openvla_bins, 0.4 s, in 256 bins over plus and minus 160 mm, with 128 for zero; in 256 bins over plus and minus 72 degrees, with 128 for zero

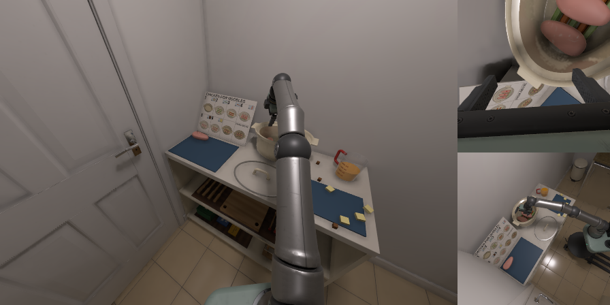R 226 -208 860, 0 40 91, 4 91 -40, 110. Base. Head -5 38. Camera 614, 0 -79 -62

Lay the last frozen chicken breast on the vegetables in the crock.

77 122 136 133 144 198 255 128 128 128 128 128
